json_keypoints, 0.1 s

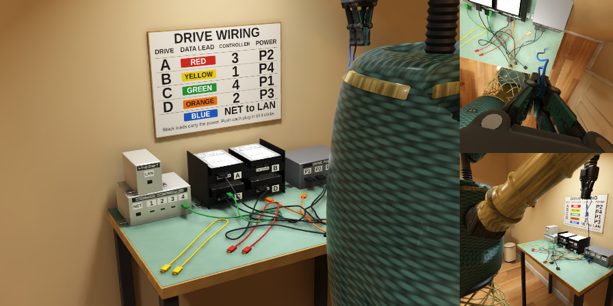R 570 -346 459, -9 1 -100, -13 -99 0, 3. Base. Camera -494 692 619, 82 -49 -30, -52 -85 -3
{"arm": {"points": [581.1, -347.3, 578.7, 571.8, -334.4, 459.2, 568.8, -357.1, 459.2]}, "base": [0.0, 0.0, 0.000]}

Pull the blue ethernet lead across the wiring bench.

{"arm": {"points": [581.0, -347.4, 578.8, 571.6, -336.0, 459.3, 569.0, -355.8, 459.3]}, "base": [0.0, 0.0, 0.001]}
